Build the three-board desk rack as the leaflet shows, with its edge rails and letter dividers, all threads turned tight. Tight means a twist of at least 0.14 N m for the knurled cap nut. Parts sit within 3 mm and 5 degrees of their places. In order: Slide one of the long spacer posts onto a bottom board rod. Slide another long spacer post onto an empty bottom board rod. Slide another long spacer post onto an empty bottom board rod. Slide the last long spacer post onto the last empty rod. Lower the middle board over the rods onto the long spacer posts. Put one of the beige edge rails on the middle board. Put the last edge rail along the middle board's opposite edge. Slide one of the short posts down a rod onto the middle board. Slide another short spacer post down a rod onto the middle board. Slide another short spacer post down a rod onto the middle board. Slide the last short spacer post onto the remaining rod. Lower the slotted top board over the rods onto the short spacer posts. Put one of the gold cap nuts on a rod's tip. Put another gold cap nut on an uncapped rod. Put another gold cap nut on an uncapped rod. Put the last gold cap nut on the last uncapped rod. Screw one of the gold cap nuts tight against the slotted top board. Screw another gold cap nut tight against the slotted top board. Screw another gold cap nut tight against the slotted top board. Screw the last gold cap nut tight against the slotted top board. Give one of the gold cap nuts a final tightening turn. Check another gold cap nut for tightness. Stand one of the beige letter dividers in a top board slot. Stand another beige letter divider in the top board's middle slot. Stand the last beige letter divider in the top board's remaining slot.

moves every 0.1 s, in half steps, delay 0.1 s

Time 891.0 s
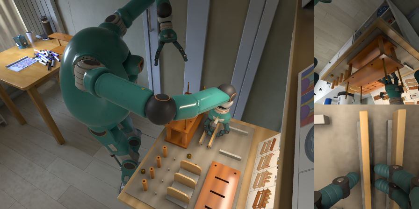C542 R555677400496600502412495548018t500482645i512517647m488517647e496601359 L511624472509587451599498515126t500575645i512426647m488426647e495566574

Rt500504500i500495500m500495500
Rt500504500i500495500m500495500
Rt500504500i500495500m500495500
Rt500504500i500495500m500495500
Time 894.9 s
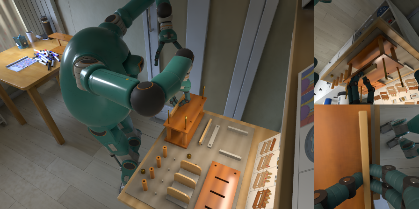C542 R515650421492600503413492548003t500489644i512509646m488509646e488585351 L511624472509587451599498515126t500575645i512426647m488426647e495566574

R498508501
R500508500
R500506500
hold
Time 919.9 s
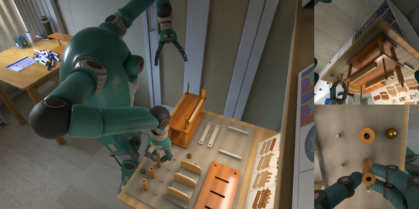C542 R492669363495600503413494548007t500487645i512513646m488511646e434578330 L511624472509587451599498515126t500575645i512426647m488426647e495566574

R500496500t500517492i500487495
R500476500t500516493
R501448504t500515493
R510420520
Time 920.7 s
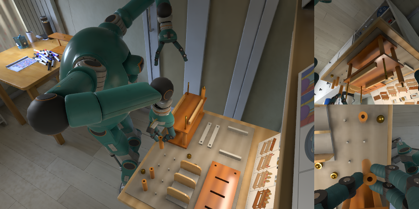C542 R497642373496600502412495548006t500489644i512513646m488510646e436576331 L511624472509587451599498515126t500575645i512426647m488426647e495566574

R535400570501500504500
R537402574
R536412578
R544434592501500502500
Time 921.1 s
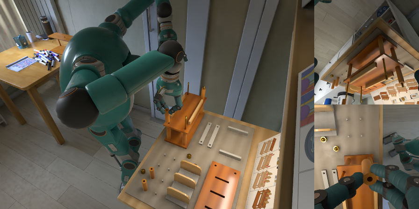C542 R504621389494600502412494548006t500489644i512513646m488510646e454573335 L511624472509587451599498515126t500575645i512426647m488426647e495566574

R551462605e615484554
R556486611501500502500e615486565
R556496611501500502500e608490574
R556502613e603496583
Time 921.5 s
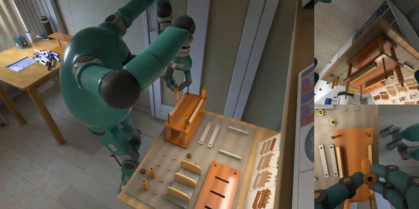C542 R515616412492600502413492548006t500489644i512513646m488510646e479571349 L511624472509587451599498515126t500575645i512426647m488426647e496567574

R556498613e588492590
R554510612500500500500
R551518605
R540522581
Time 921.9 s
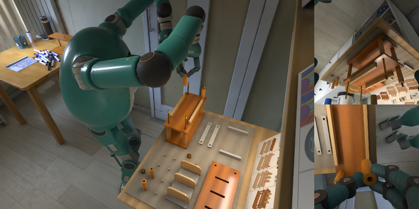C542 R526618436492600502413492548006t500489644i512513646m488510646e497570369 L511624472509587451599498515126t500575645i512426647m488426647e495566574

R527520554502500499500
R512512525
hold
hold
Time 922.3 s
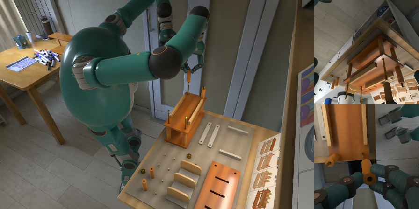C542 R530620443492600502413492548006t500489644i512513646m488510646e501572375 L511624472509587451599498515126t500575645i512426647m488426647e495566574

Ri500486494
R502502499
R502510499
R501516502
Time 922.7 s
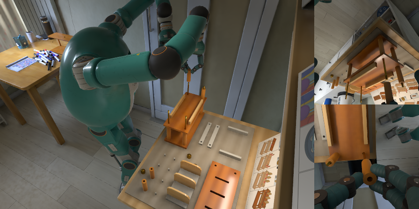C542 R530621443492600502413492548006t500489644i512513646m488510646e501572375 L511624472509587451599498515126t500575645i512426647m488426647e495566574

R501518502
R501516502
R500510500
hold
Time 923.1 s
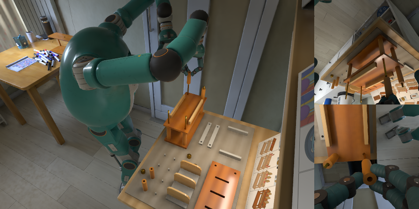C542 R530624444492600502413492548006t500489644i512513646m488510646e501574375 L511624472509587451599498515126t500575645i512426647m488426647e495566574

hold
hold
R500528500
R500558500498500501500
R500574500
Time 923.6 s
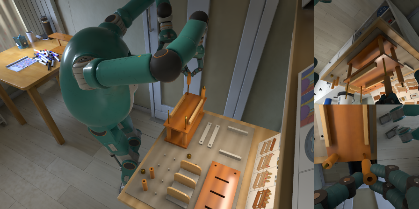C542 R530628443492600502413492548006t500489644i512513646m488510646e502576375 L511624472509587451599498515126t500575645i512426647m488426647e495566574

R500570500
R500550500
R500530500
R500512500
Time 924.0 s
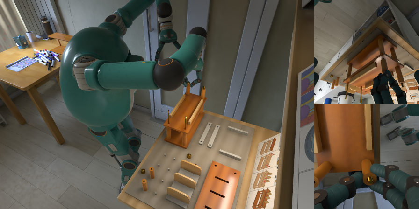C542 R530641444492600502413492548006t500489644i512513646m488510646e503582374 L511624472509587451599498515126t500575645i512426647m488426647e495566574

hold
hold
hold
hold
Rt500511496i500489496m500492497
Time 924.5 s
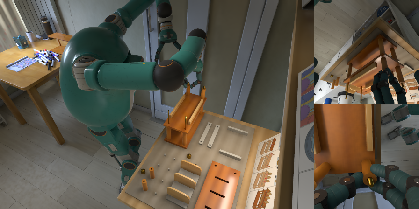C542 R530641444492600502413492548007t500488645i512513646m488510646e503582374 L511624472509587451599498515126t500575645i512426647m488426647e495566574

Rt500504499i500496499m500497499
Rt500499500i500501500m500501500
Rt500498500i500502500m500502500
Rt500497500i500503500m500503500
Rt500496500i500504500m500504500
Rt500492500i500507500m500510500
Ri500507500m500510500
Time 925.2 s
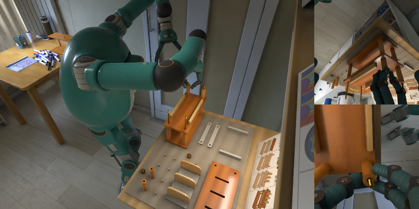C542 R530642444492600502413492548014t500484645i512517646m488514646e503582374 L511624472509587451599498515126t500575645i512426647m488426647e495566574

Ri500503500m500506500
hold
R500496500
R500470500
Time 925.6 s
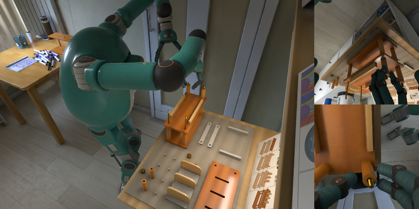C542 R530642443492600502413492548026t500478645i512522646m488521646e503582374 L511624472509587451599498515126t500575645i512426647m488426647e495566574

R499444498
R498442494
R491460482
R475478452
